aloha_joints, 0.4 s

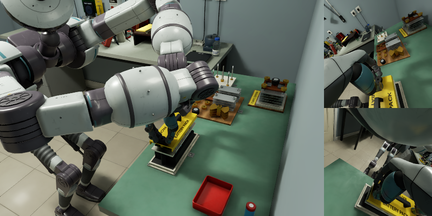R joints 135 29 -95 80 128 -112 -122, 726 -112 138, 0 1 -100, -100 2 0, 19, tips 21 38 153, 34 78 155, 9 77 154. L joints 154 18 -118 93 109 -107 169, 730 79 139, 1 0 -100, 25 -97 0, 18, tips 21 -38 153, 34 -76 154, 8 -76 155. Torso joints 266. Base. Camera 1040 -680 674, -40 74 -54, 89 45 -5
[2.683, 0.313, -2.066, 1.625, 1.894, -1.872, 2.950, 0.15, 0.021, -0.038, 0.153, 0.034, -0.076, 0.154, 0.008, -0.076, 0.155, 2.356, 0.509, -1.655, 1.394, 2.234, -1.952, -2.134, 0.16, 0.021, 0.038, 0.153, 0.034, 0.078, 0.155, 0.009, 0.077, 0.154, 0.266, 0.000, 0.000, 0.000]

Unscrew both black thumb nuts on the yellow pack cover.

[2.710, 0.307, -2.092, 1.649, 1.876, -1.842, 2.884, 0.24, 0.021, -0.033, 0.153, 0.034, -0.083, 0.155, 0.008, -0.083, 0.155, 2.358, 0.518, -1.654, 1.396, 2.253, -1.926, -2.066, 0.24, 0.021, 0.033, 0.153, 0.034, 0.083, 0.155, 0.009, 0.083, 0.154, 0.267, 0.000, 0.000, 0.000]
